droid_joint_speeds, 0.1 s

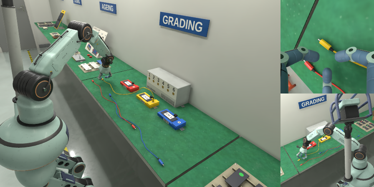R joints -33 48 80 38 35 91, 468 448 40, -2 49 -87, 2 -87 -49, 31, tips 0 -24 132, 20 12 133, -20 12 133. Torso joints 256. Base. Camera -28 -858 686, 48 72 -50, 84 -55 2

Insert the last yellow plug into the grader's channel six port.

[-0.05, 0.23, -0.28, -0.06, 0.01, 0.11, 0.78, 0.000, 0.000, 0.000, 0.000, 0.000, 0.000, 0.000, 0.000, 0.000, 0.000, 0.000, 0.000, 0.00]
